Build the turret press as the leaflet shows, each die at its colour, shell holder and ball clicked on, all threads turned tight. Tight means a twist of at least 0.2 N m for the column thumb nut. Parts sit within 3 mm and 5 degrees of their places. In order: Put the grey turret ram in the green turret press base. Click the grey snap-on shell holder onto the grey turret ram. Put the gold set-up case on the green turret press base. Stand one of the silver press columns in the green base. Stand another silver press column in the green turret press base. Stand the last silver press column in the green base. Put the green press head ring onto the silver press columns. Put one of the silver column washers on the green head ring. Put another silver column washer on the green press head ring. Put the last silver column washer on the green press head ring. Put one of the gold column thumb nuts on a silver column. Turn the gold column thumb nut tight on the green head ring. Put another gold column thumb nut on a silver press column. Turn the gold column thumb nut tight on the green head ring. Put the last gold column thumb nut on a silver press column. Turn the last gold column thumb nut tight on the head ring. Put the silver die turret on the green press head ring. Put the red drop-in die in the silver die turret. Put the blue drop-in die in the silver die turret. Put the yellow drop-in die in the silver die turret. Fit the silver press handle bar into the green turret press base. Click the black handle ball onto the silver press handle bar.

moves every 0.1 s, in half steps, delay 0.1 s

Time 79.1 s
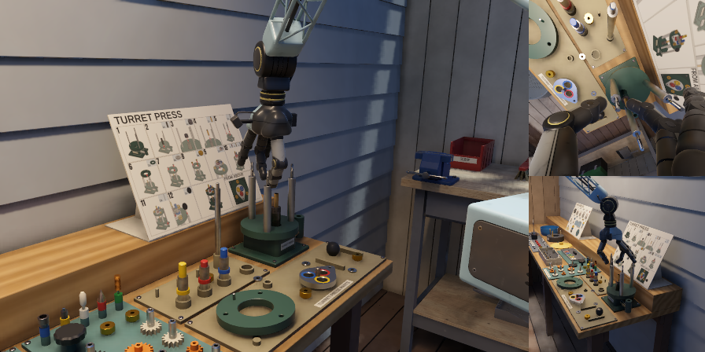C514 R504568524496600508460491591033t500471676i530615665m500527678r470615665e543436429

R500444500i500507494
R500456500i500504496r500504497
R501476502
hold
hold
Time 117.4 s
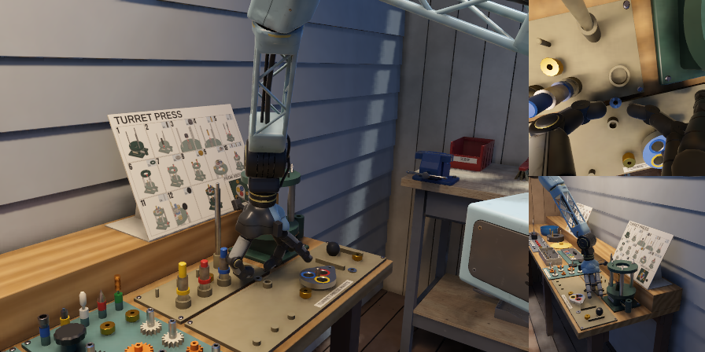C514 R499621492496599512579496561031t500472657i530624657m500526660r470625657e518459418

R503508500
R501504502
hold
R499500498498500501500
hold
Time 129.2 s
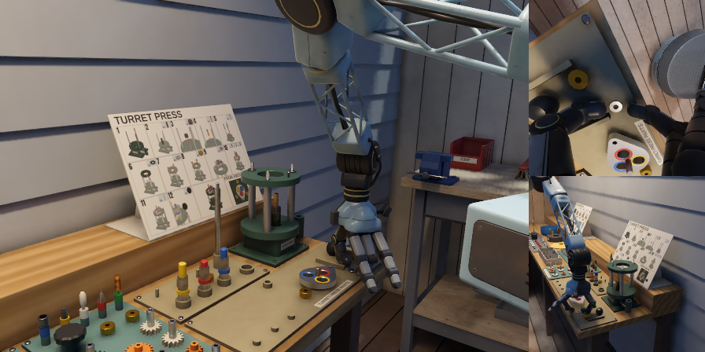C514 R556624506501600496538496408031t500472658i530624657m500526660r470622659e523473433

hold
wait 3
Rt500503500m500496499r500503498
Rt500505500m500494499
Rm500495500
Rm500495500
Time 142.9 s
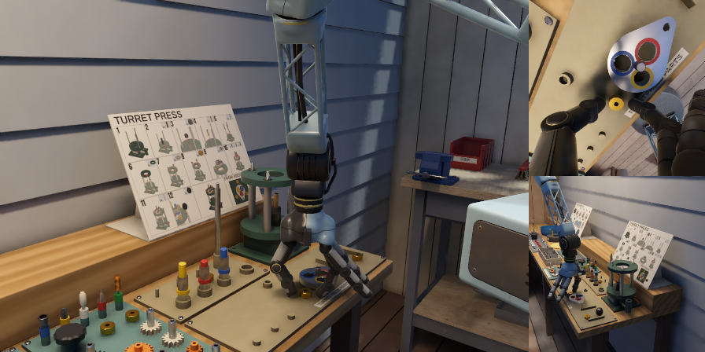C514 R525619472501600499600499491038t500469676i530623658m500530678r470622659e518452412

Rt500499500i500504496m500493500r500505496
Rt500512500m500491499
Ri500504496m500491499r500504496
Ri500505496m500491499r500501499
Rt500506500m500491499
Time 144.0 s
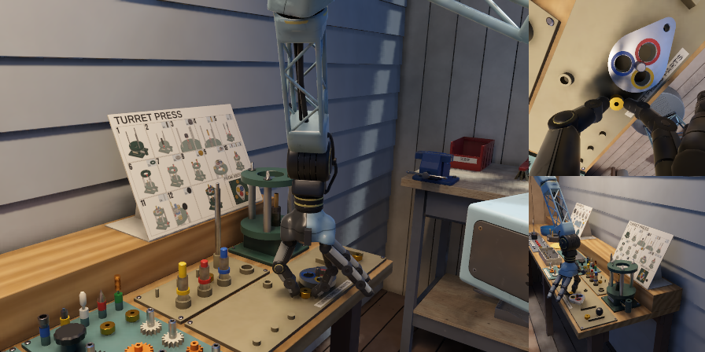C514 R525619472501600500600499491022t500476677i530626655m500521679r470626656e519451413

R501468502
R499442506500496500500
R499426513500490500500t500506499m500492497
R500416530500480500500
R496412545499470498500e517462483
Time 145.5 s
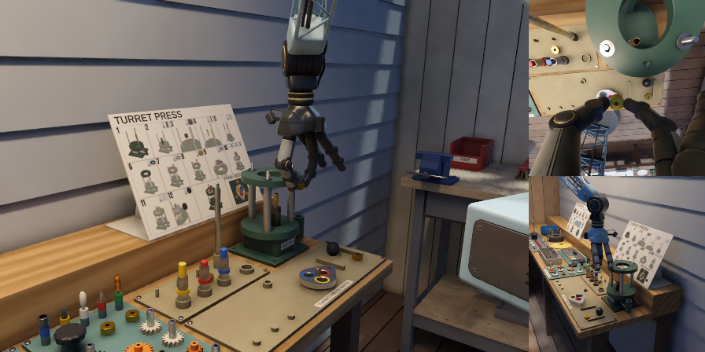C514 R522567514502600501566498575022t500476677i530626655m500521679r470626656e537432419

R492452590500442500500
R493456592500442500500
R492466588501446502500
R495474578501450502500
R496492560501462502500
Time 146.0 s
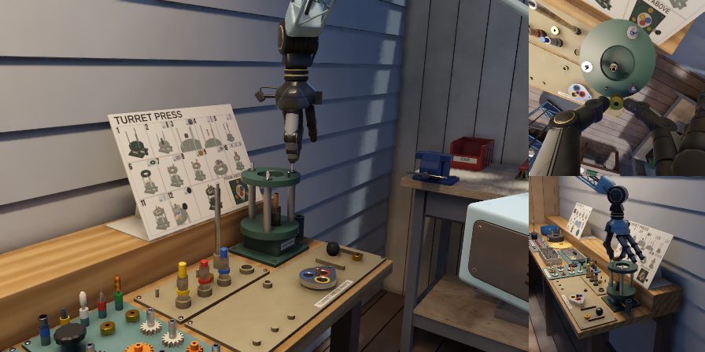C514 R520556538501600502519498598022t500476677i530626655m500521679r470626656e545438433

R496506542501474502500
R498514521501486502500
R499512506
R502512499
R502508499
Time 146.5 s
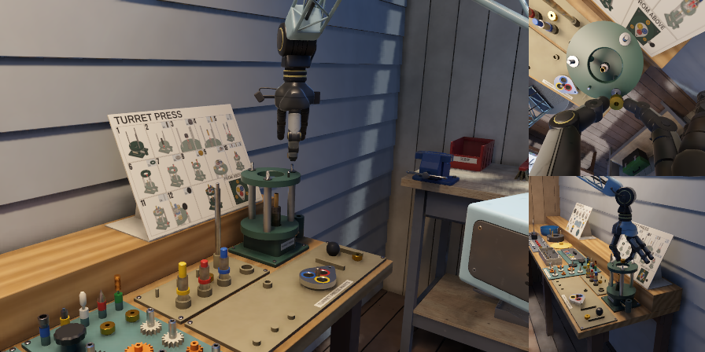C514 R520558545500600502501498600022t500476677i530626655m500521679r470626656e549445441

R500504500
R500502500
hold
hold
hold
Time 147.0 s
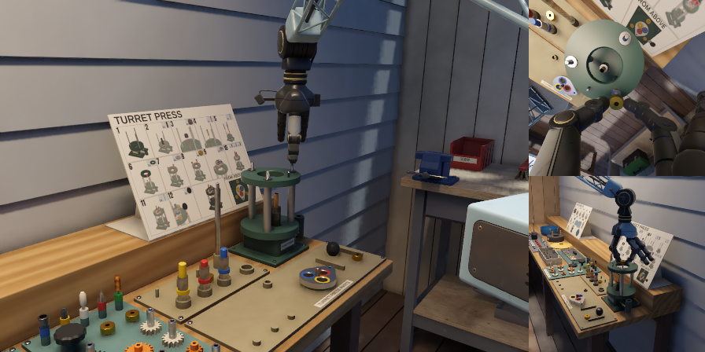C514 R520559546500600502502498600022t500476677i530626655m500521679r470626656e549445442

hold
R500508500498500501500
R500516500497500502500
R503516500
R502510499500500503500
hold
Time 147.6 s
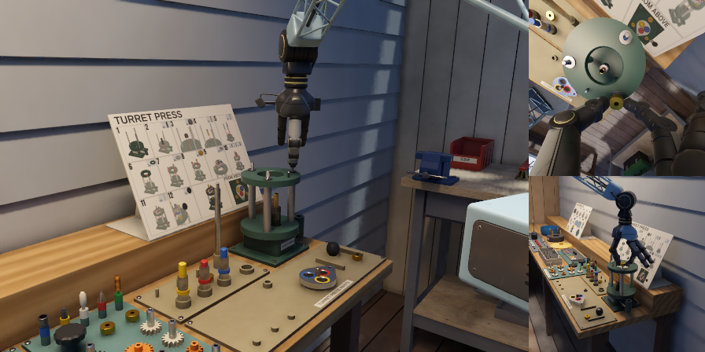C514 R520562546498600501502499600022t500476677i530626655m500521679r470626656e549446443

R500500500
hold
hold
R500504500
R500510500
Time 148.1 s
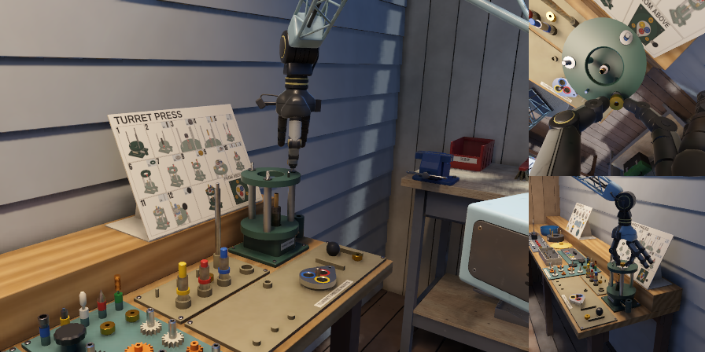C514 R520562546498600501502499600022t500476677i530626655m500521679r470626656e550446443

R500512500
R500508500500504500500
R500504500500522500500
R502500499500546500500
R502500499500568500500e471512487
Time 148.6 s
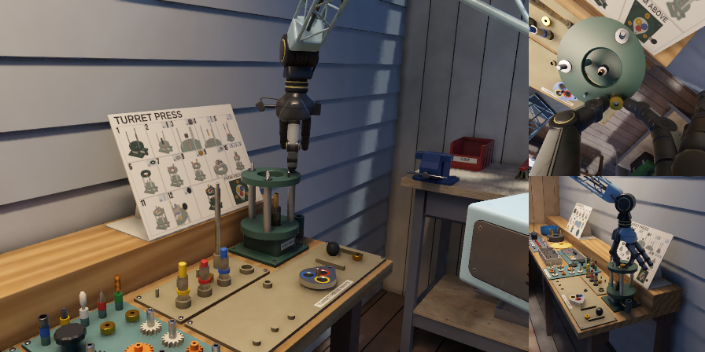C514 R520564546498600501513499599022t500476677i530626655m500521679r470626656e549447443

R502502499500582500500
R499500498500588500500
R500500497500590500500
R500502497500590500500
R499500498499590498500
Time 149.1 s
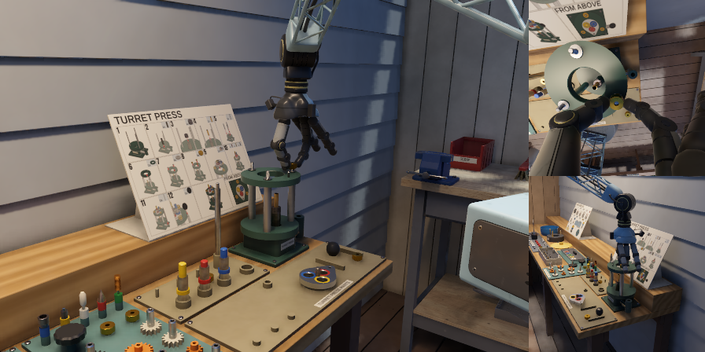C514 R520564545498600502579500561022t500476677i530626655m500521679r470626656e541450440

R499500498499590498500
R499500498500588500500
R499500498500586500500e472522486
R500500500500584500500
R499500498500584500500
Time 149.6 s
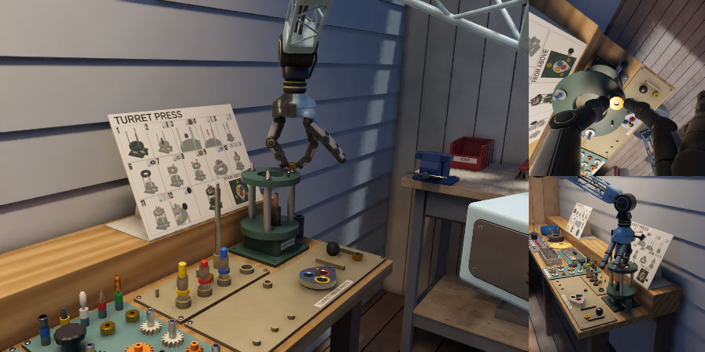C514 R520564545500600502600500490022t500476677i530626655m500521679r470626656e535456437

R499500498500586500500
R499500498499586498500
R499500498499580498500e481526494
R499500498500568500500
R499500498500548500500
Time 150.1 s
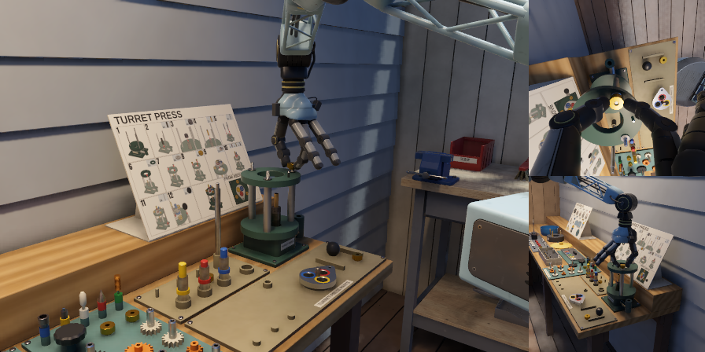C514 R520564545501600500558500419022t500476677i530626655m500521678r470626656e529462435

hold
R500500500500504500500
hold
hold
R500500500494498499500t500503499m500496498
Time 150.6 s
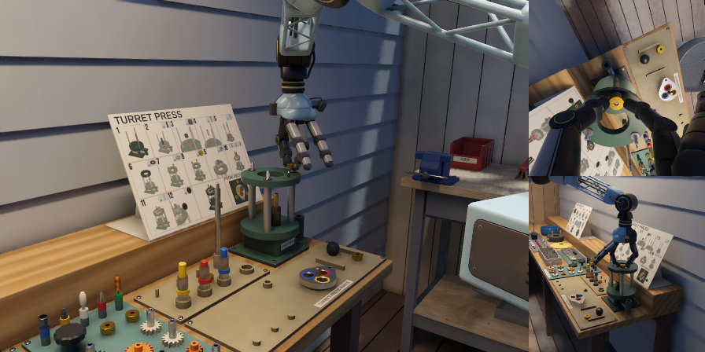C514 R520564545501600500545500411022t500476677i530626655m500521678r470626656e528463434

R501502502490496500500t500499500m500499500
R501502502492484499500m500501500
R500500500497470500500t500499500m500501500
R499500498500448500500t500499500m500501500
R502500499500430500500t500498500m500501500e506490501
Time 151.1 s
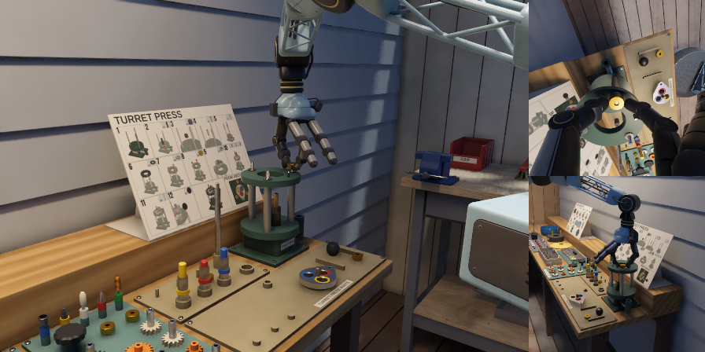C514 R519565545503600496559495420025t500474678i530626655m500522679r470626656e530465438

R503500500500420500500t500495500m500505500
R500498500500416500500t500493499i500499501m500507500r500499501
R500498500500414500500t500495499
R501498502500414500500t500498498m500503499
R503500500500414500500i500499501e512478499
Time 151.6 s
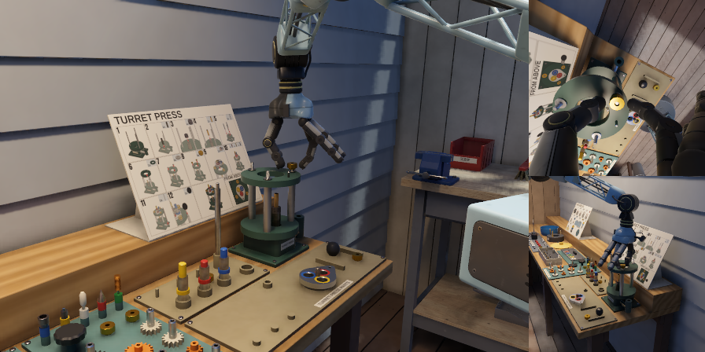C514 R520565545505600499599495484037t500468677i530626656m500529679r470625656e533460438

R502500499500414500500t500501499
R499500498500414500500
R500498500500414500500
R503498500500414500500
R502498499500414500500e521476502
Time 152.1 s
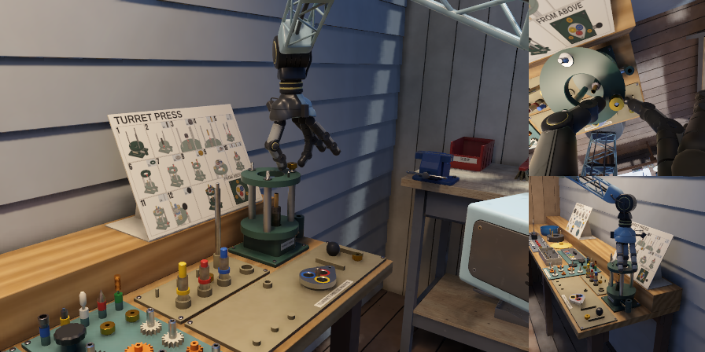C514 R520565546504600503580495560037t500469676i530625657m500529678r470625657e538454438

R500500497500414500500
R500500500500414500500
R501500502500412500500
R503500500498410501500
R500500500498410501500
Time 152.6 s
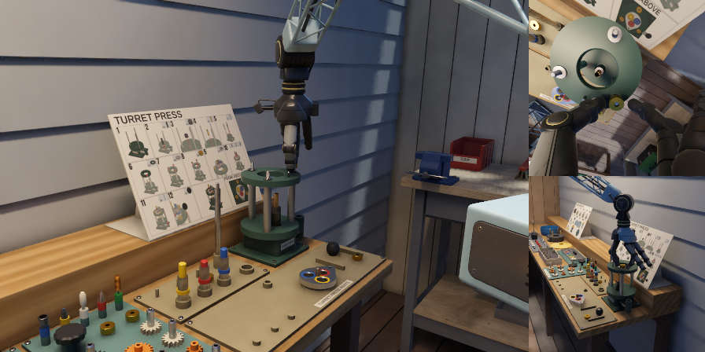C514 R520565545501600505509495599037t500469676i530625657m500529678r470625657e545448440

R500500500500412500500
R500498500501412502500e532484514
R502498499500410500500
R502500499500410500500
R501500502498412501500
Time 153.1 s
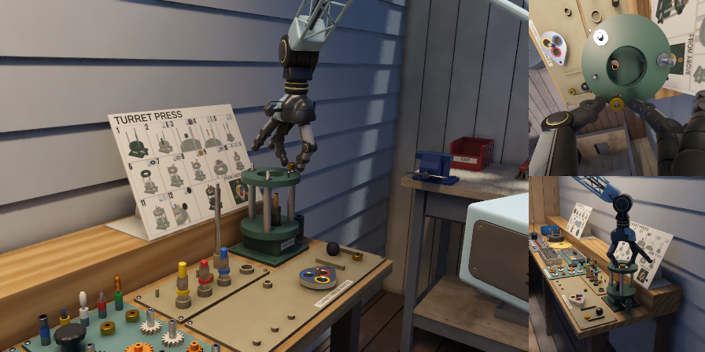C514 R520565545497600504432495573037t500469676i530625657m500529678r470625657e554443445

R501500502498412501500
R500500500500410500500
R500500500500408500500
R500498500498408501500
R503500500498408501500e527508520
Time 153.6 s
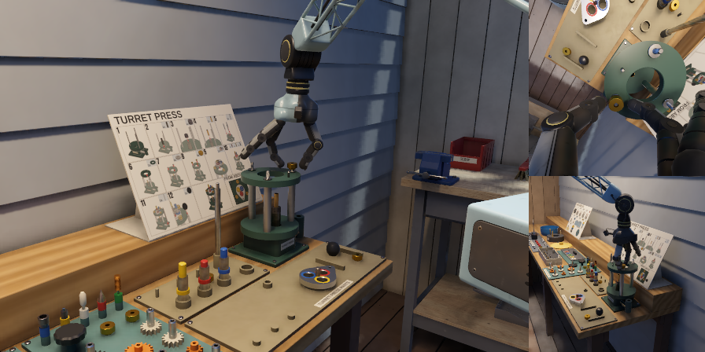C514 R520565545495600500400495497037t500469676i530625657m500529678r470625657e565443451

R503500500500408500500
R499500498500408500500
R500502500500408500500
R501502502500406500500
R498500501498406501500
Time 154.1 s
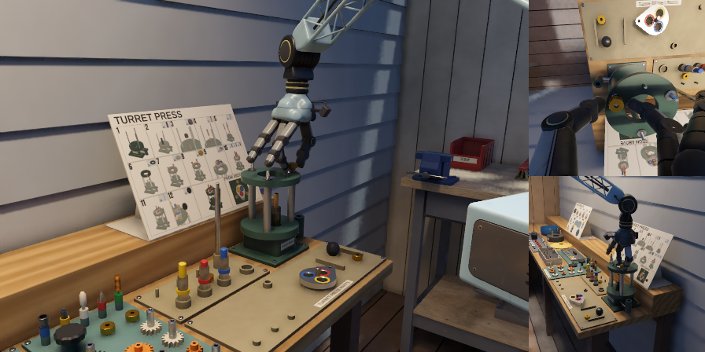C514 R520565545497600496438495421037t500469676i530625657m500529678r470625657e572445456

R500498500498408501500
R502500499500420500500
R500500500500436500500
R499500498500460500500
hold
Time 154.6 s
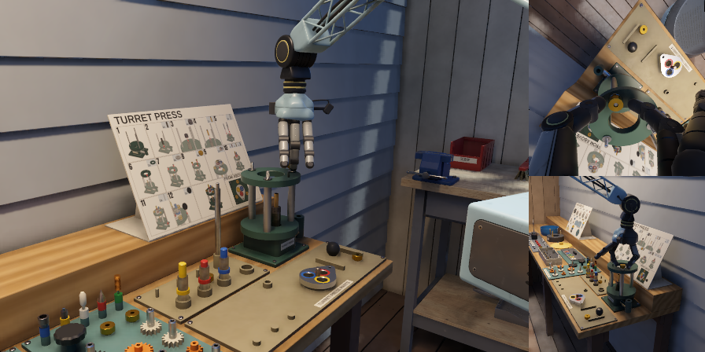C514 R520564545500600495507495400037t500469676i530625657m500529678r470625657e578449460

hold
Rt500507500i500502499m500494500r500501499
Rt500509500m500491499
hold
R500500500i500501499m500491499
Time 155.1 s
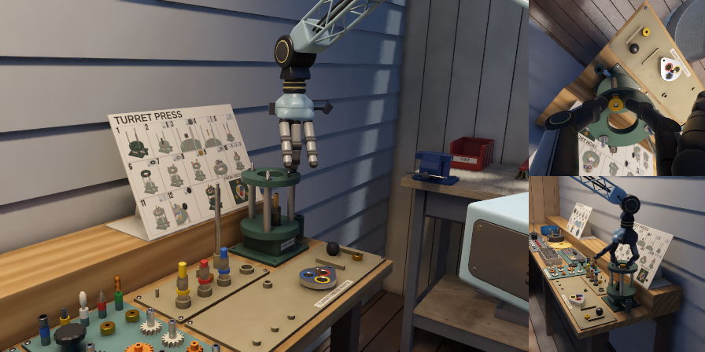C514 R520565545500600495510495401026t500474676i530626656m500523677r470626656e578449460

Rt500506500m500491499
Rt500508499
Rt500510498m500490498
Rt500512497
Rt500513496
Rt500513494
Rt500513493
hold
R500500497500504500500
R500500497500522500500
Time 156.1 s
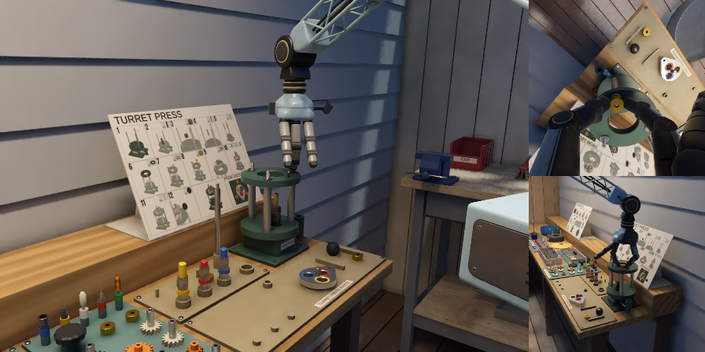C514 R520565546500600495509495401021t500477675i530627655m500521679r470626656e578449460

R500500497500544500500
R500500497500568500500
R500500497500586500500
R500500497500594500500e475484479
R499500498502594499500
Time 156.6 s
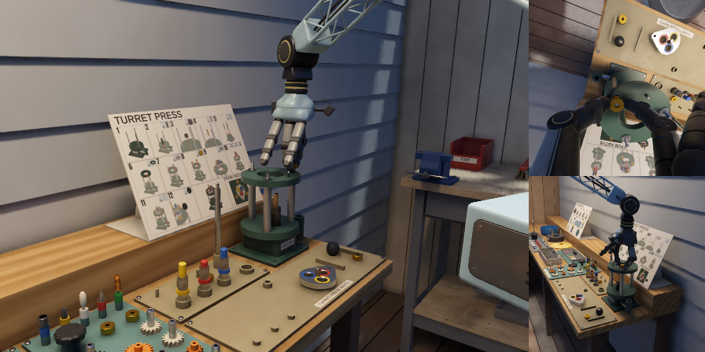C514 R520565545497600495455494411021t500477675i530627655m500521679r470626656e576448459

R499498498502594499500
R499498498500594500500
R499498498500594500500
R499498498502594499500
R499498498502594499500
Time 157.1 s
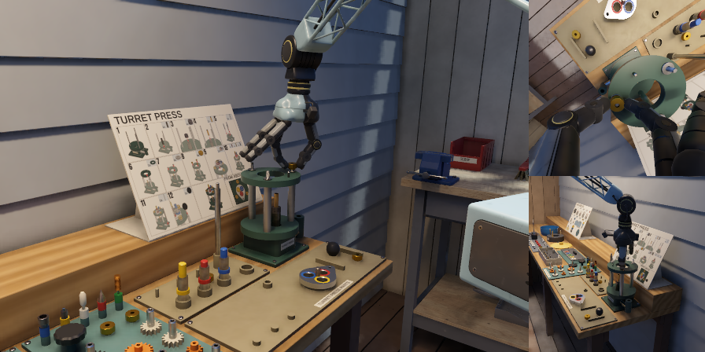C514 R520565545494600499403494478021t500477675i530627655m500521679r470626656e569444453

R499498498502592499500
R498498501500590500500
R498498501500590500500e457502475
R498498501500590500500
R498498501500590497500
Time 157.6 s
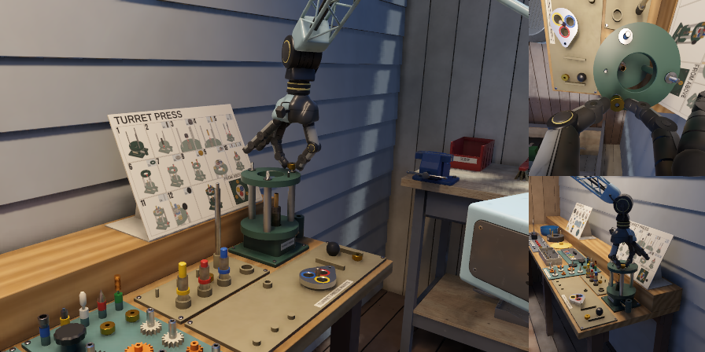C514 R520565545495600503420494560021t500477675i530627655m500521679r470626656e560443447

R498498501500588497500
R500498500499588498500
R500498500500590500500
R501498502500590500500
R501498502500590497500
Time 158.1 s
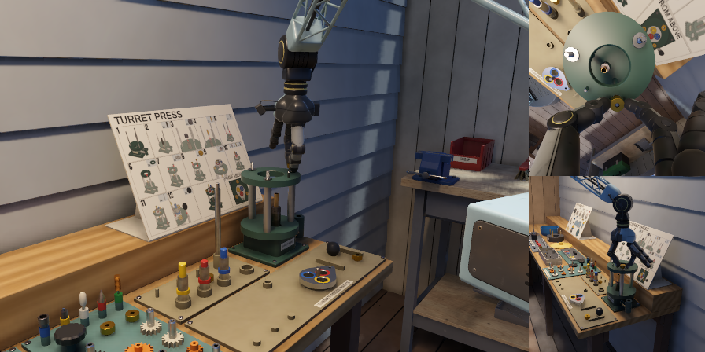C514 R520565545499600505492495600021t500478675i530627655m500522679r470626656e549445442

R501498502499588498500
R501498502500588500500e463526487
R501498502500590500500
R503498500500590500500
R503500500500588500500
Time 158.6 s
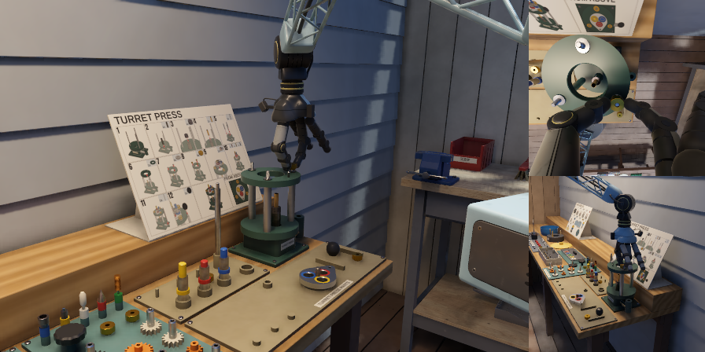C514 R519565545503600504569495573021t500478675i530627655m500522679r470626656e540451439

R503498500499586498500
R502498499499586498500
R502500499500586500500
R503498498500586500500
R503498498498586501500e484526499
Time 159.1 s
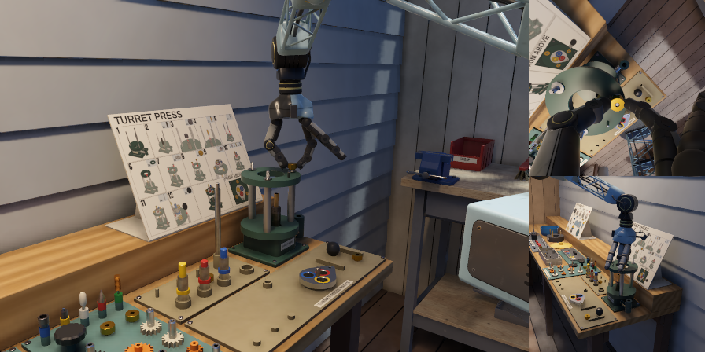C514 R520565545505600500600495500021t500478675i530627655m500522679r470626656e534458438

R502500499498586501500
R503498498500586500500
R503498498500586500500
R502500496500588500500
R500498497500584500500
